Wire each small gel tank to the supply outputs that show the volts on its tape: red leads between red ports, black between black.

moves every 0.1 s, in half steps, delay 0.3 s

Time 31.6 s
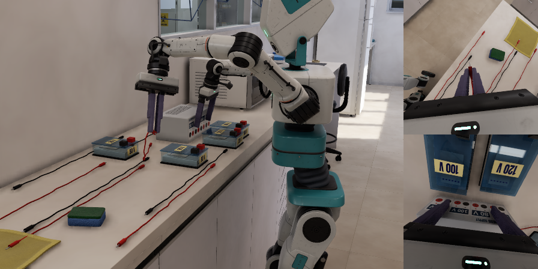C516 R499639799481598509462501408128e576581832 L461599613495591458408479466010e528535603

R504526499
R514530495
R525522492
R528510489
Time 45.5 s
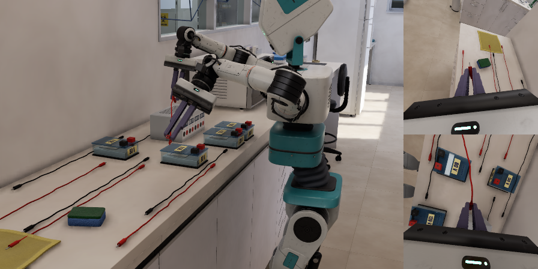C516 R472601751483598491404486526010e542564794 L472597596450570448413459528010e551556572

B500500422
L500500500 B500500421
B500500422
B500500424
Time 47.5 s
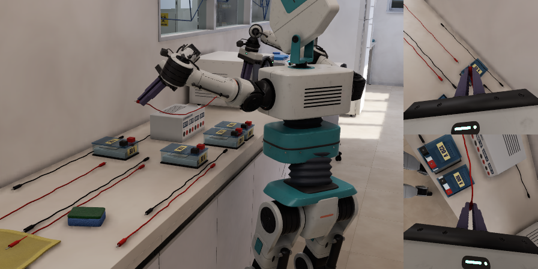C516 R548601824482598506450486585010e628564805 L439597714428570498458459581010e478556641

R491494535502500506500 L499500535512522492500
R489494542502500506500 L502500544513528491500
R486494544501500507500 L504502547518530490500
R485494543502502509500 L507502550518530490500
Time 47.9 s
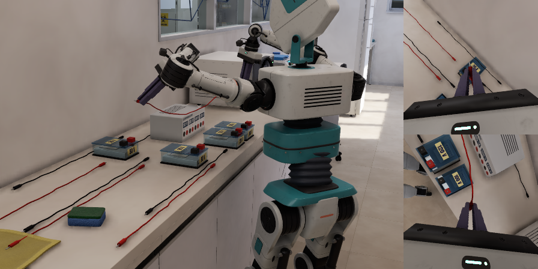C516 R547601827480598506450485585010e627563805 L439597717430571504461457582010e478558640

R489494539504502507500 L511500549518532490500
R489496536504500507500 L514500552516532488500
R488498540504500510500 L526500565509524492500
R486502544503502513500 L538502579501516499500
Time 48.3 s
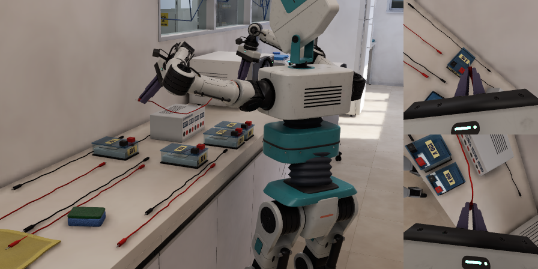C516 R544599836475597506452482586010e624563804 L440598727439574527476450583010e480562635

R489506533502502511500 L537504566499510501500
R495504515502500509500 L527504540
R497502505502500506500 L524502527500502500500
R497504505501500504500 L522502528499502501500
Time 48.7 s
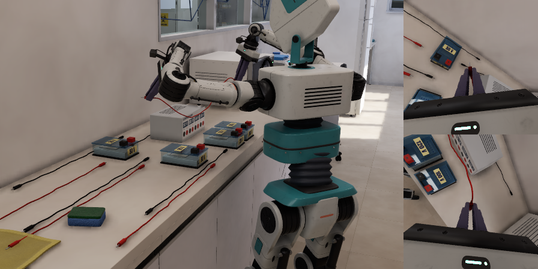C516 R541599845468594509454476585010e623563804 L446598741449575543489445583010e474570641

R497504508500500506500 L525502531497502503500
R496506511502500509500 L540504545497504500500e489522582
R496510511502502511500 L558504563496508501500e490504594
R495514512502502514500 L570502577496510501500e495488603
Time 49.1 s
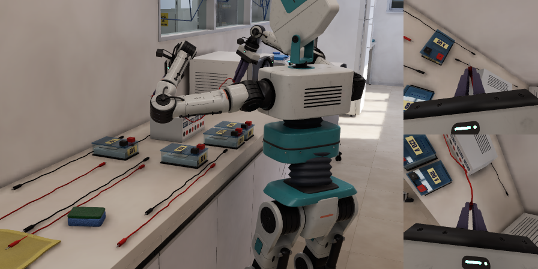C516 R540600847464593510455473585010e625565805 L451598749451575544492446584010e465591662

R496514514502500514500 L573504580496510501500e500474594
R495514512503500516500 L573504580496510501500e506464588
R495514512505502514500 L573506580497510503500e512460586
R495514515503502513500 L573506580497510500500e516454579
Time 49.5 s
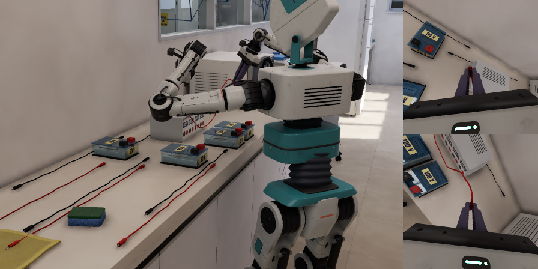C516 R539602850456589512458468585010e630569807 L463599762452576544497449586010e463593682

R493512514502500514500 L572506578497510500500
R494512511503500516500 L575504578496510501500e527440570
R496516514505502514500 L575506578496510501500e533428564
R496514514502502514500 L573502577497510500500e541434565
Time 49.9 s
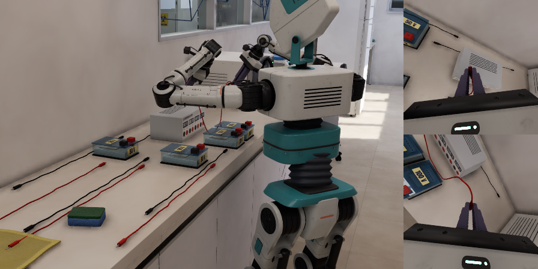C516 R538605853447584515463461584010e636575809 L479600780454577544503452588010e465584702

R493512514502500514500 L573506577497510500500e548448567
R495514512503500513500 L572506578497510500500e555470571
R496514511505502514500 L573508580496510501500e561490575
R503510497499502514500 L562518568497510503500e554498561
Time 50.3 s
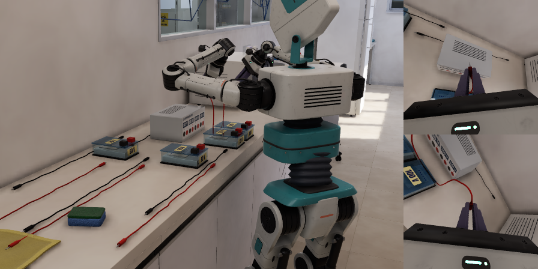C516 R537608856439577517468456584010e641580810 L496601797456578544510455589010e473571718

R514510477489502515500 L545534548497512503500
R525506456479502513500 L520548520496512501500
R533502441470500508500 L494560490496510501500
R537498430464500505500 L475562472497508500500
